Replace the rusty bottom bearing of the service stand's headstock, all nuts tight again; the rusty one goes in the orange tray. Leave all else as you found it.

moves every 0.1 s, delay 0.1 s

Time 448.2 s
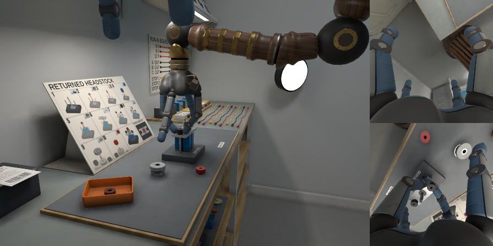C513 R496550446501600499412501547018t500482679i625500674m500519679r372500671e593487409 L471488312500600500514500599195t500610679i610500679m500390679r390500679e551429377

R501498499501547500500r505500503
R501498499501547500500i501500499r505500503
R501498499500543501500i499500501
R501498499500526501500i497500502r502500500
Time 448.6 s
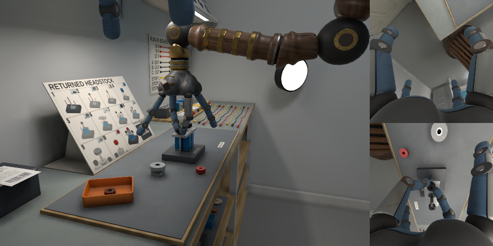C513 R496550446501600500466500594018t500482679i629500671m500519679r379500675e593487409 L471488312500600500514500599195t500610679i610500679m500390679r390500679e551429377

R501498499500509500500
Ri500499500r501500500
Ri501500499r503500501
hold
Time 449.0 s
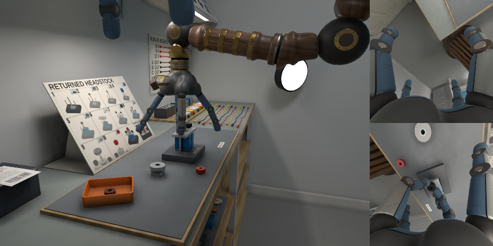C513 R496550446500600500489500599018t500482679i627500672m500519679r382500676e593487409 L471488312500600500514500599195t500610679i610500679m500390679r390500679e551429377

Ri499500500
Ri497500502
Ri496500502
R501497499
hold
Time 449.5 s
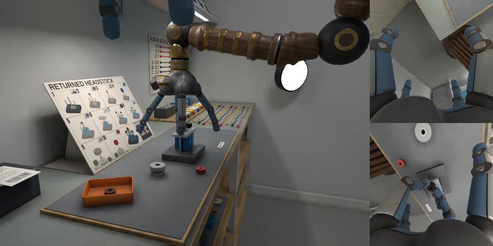C513 R496550446500600500489500599018t500482679i625500674m500519679r384500677e593487409 L471488312500600500514500599195t500610679i610500679m500390679r390500679e551429377

Ri497500501
hold
Rt500505497i499500500m500492496
Rt500501500i502500499m500499500
R501498499500497500500t500499500m500501500
R501498499500494500500t500499500m500502500
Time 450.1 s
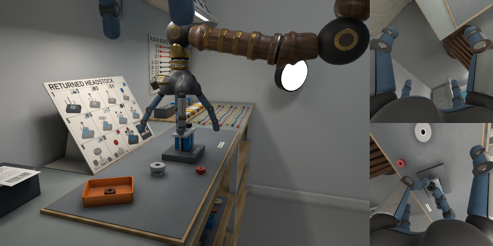C513 R496550446500600500488500599020t500480680i621500675m500520680r384500677e593487409 L471488312500600500514500599195t500610679i610500679m500390679r390500679e551429377

R501499499500483500500t500498499i501500500m500502499
R501499499500466500500t500498499m500503499
R501499499500456500500t500497500i502500499r498500499
R501499499500453500500t500498500i512500493r485500492
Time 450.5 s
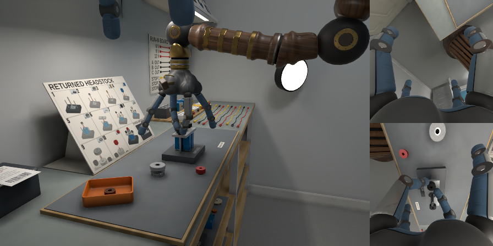C513 R496550446500600499452501588025t500478679i623500674m500523679r384500677e593487409 L471488312500600500514500599195t500610679i610500679m500390679r390500679e551429377

R501499498500453500500i515500490r479500489
R501499498500453500500i516500488r483500490
R501499499500453500500i510500492r486500489
R501499499500453500500i510500491r492500493
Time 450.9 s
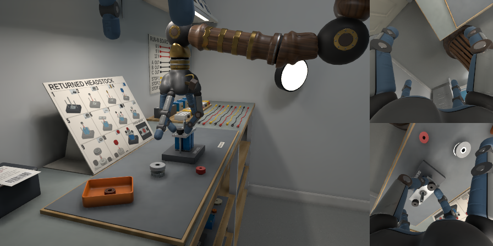C513 R496550446500600499406501534028t500477679i636500666m500524679r364500666e593487409 L471488312500600500514500599195t500610679i610500679m500390679r390500679e551429377

R501499499500453500500i508500493r488500490
R501499499501453500500
R501499499501453500500r495500496
R501499499500453500500i504500496r499500499
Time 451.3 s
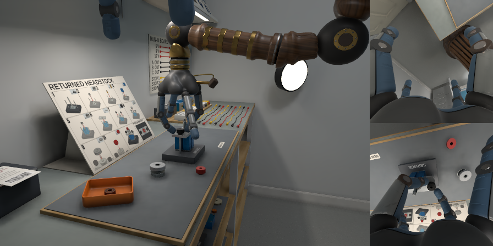C513 R496550446501600500408501462028t500477679i643500660m500524679r354500658e593487409 L471488312500600500514500599195t500610679i610500679m500390679r390500679e551429377

R501499499500464500500
R500499498500484500500
Ri504500496
R501499499500500500500i503500497
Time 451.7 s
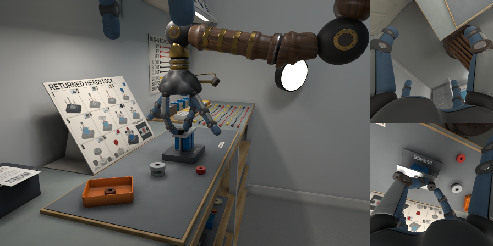C513 R496550446501600500431500427028t500477679i643500660m500524679r354500658e593487409 L471488312500600500514500599195t500610679i610500679m500390679r390500679e551429377

hold
hold
Rt500505500m500496500
hold
R501499498500501500500t500505500m500495500
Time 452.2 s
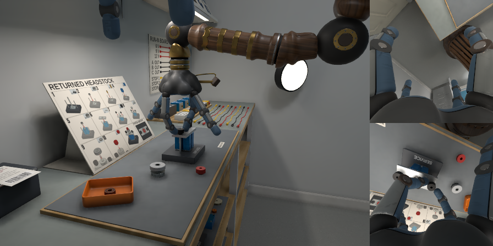C513 R496550446501600500431500427027t500477679i642500661m500524679r354500658e593487410 L471488312500600500514500599195t500610679i610500679m500390679r390500679e551429377

R501499498500502500500t500499500m500495500
R501499499501505501500t500504498i503500497m500495498r501500501
R501499499501510500500t500508495i500500499m500490494r504500504
R501499499500525500500t500512494i496500503m500486491r507500506
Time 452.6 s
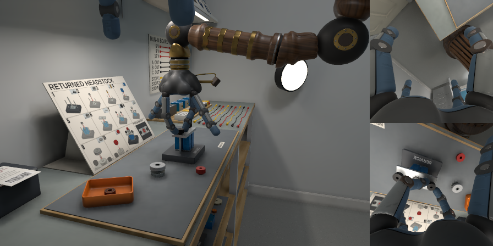C513 R496550446500600500428500430021t500480679i642500662m500520680r354500658e593487409 L471488312500600500514500599195t500610679i610500679m500390679r390500679e551429377

R501499499500540500500i494500505r508500507
R501499499500546500500i495500504r508500506
R500499499500547500500i497500502r508500506
R501498499500547501500i497500502m499486493r506500505
